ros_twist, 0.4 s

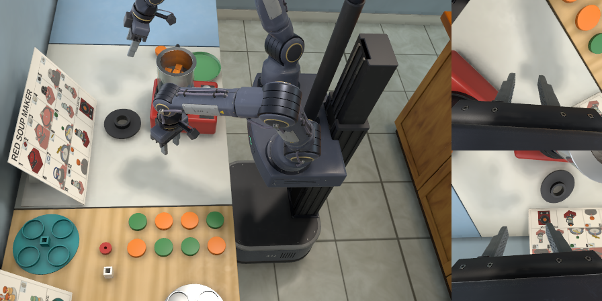R 586 -134 1127, 35 3 -94, -8 100 0, 64. L 461 180 1013, 0 0 -100, 71 71 0, 38. Base. Camera 442 945 2168, -11 -54 -83, -99 6 9

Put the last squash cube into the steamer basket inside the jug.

right_twist: {linear: {x: 0.149, y: -0.079, z: -0.098}, angular: {x: 0.11, y: -0.52, z: 0.48}}
right_gripper: {position: 0.064}
left_twist: {linear: {x: 0.000, y: -0.001, z: 0.000}, angular: {x: 0.00, y: 0.00, z: 0.00}}
left_gripper: {position: 0.038}
cmd_vel: {linear: {x: 0.000, y: 0.000}, angular: {z: 0.000}}
